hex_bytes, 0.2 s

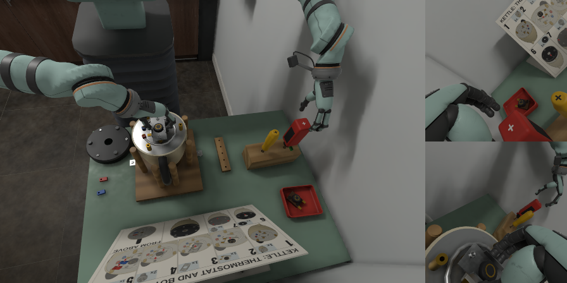R -113 480 320, -1 100 0, 97 1 22, 33, tips 12 16 104, 18 61 105, 4 62 105. L 310 445 345, 0 100 0, -22 0 97, 58, tips 13 -4 105, 18 -74 106, 4 -74 106. Base. Camera 693, 7 87 50, 100 -8 0

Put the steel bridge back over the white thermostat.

809801821800800800C78800800800800800800800800800800800800800800800488800800800800800800800800800800800800
